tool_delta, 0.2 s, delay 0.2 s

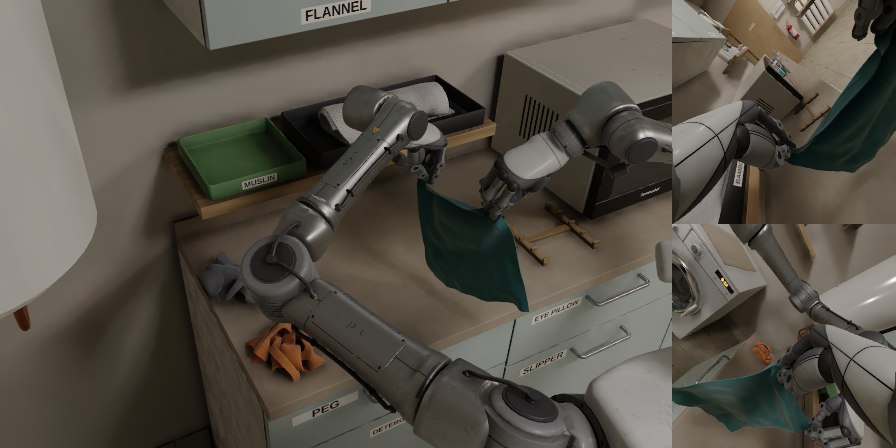R 270 693 955, -33 91 26, -84 -16 -51, 0, tips 20 55 130, 26 62 137, 7 55 135, -11 52 132. L 163 736 1120, 3 97 23, -87 14 -47, 0, tips 20 -55 131, 28 -61 136, 6 -56 138, -11 -51 131. Base. Camera 996, 0 61 80, 100 1 0

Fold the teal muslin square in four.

R507511516505496505500t503527483i494471486m499490494r500500500 L487495484501486502500t503473483i493523489m499516490r500499500 B500500500
